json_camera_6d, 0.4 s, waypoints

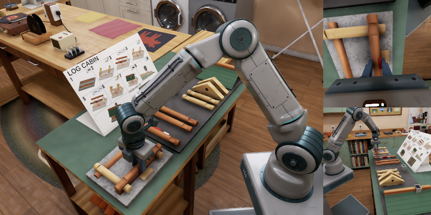R -76 199 819, 6 76 65, 79 36 -49, 24. Camera 721, -6 -77 -64
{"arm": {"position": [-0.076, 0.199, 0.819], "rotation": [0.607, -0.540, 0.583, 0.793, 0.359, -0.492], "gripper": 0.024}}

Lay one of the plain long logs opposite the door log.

{"arm": {"position": [-0.077, 0.193, 0.813], "rotation": [0.607, -0.540, 0.583, 0.793, 0.360, -0.492], "gripper": 0.034}}
